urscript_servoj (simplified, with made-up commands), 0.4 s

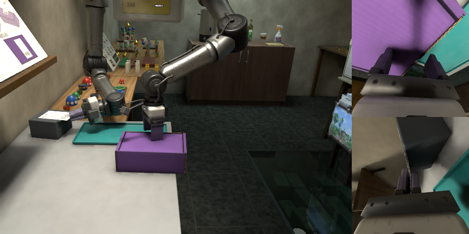R joints 1 6 -37 83 107 95 11, 413 -219 896, 48 -86 -18, -9 16 -98, 6. L joints 64 24 -102 80 68 -65 2, 512 114 906, 0 0 -100, -88 -48 0, 77. Torso joints 529. Base. Camera 1405 285 1340, -92 -10 -38, -12 99 4
right: servoj([0.0190, 0.0983, -0.6400, 1.4445, 1.8619, 1.6536, 0.1860])
right: rq_move(240)
left: servoj([1.1206, 0.4236, -1.7827, 1.4043, 1.1931, -1.1292, 0.0383])
left: rq_move(45)
set_torso([0.529])
set_base([0.000, 0.000, 0.0000])

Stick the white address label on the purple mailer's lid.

right: rq_move(254)
left: servoj([1.1201, 0.4238, -1.7827, 1.4037, 1.1945, -1.1291, 0.0367])
set_base([0.000, 0.000, 0.0001])
